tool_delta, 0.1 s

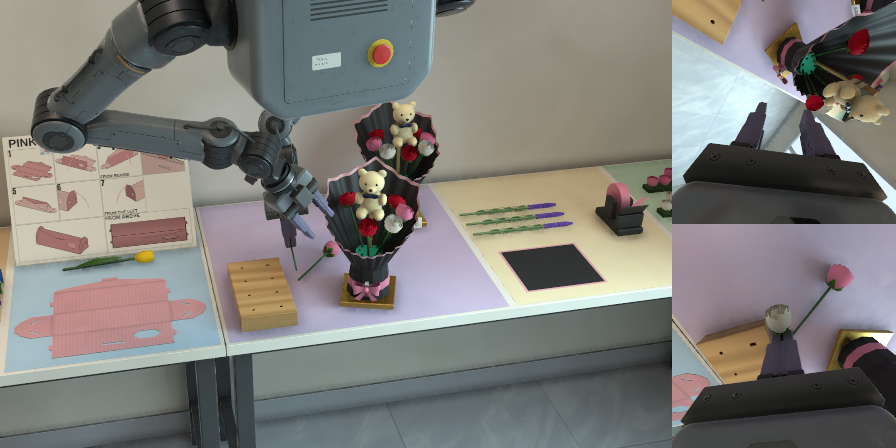R -95 1142 1908, 9 100 0, 98 -9 16, 2. L -29 968 1691, 52 82 24, 61 -55 57, 48. Base. Camera 1227, 0 50 87, 100 -1 0

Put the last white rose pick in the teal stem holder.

R469480469514506472498 L514468483493485465500 B500500500
